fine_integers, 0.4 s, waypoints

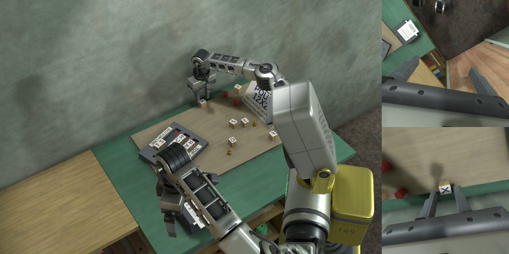R 492 -565 64, 0 0 -100, 69 72 0, 37. L 372 233 448, 0 0 -100, 0 100 0, 110. Base. Camera 160 836 1453, 18 -65 -74, -97 -23 -4
49181,-56499,6403,-11738,-29138,-47,3686,37164,23294,44825,4,31415,-24,11000,0,0,0

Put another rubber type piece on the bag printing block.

49178,-56469,4051,-11681,-29184,42,3686,37156,23300,44826,5,31415,-20,11000,-29,2,-4
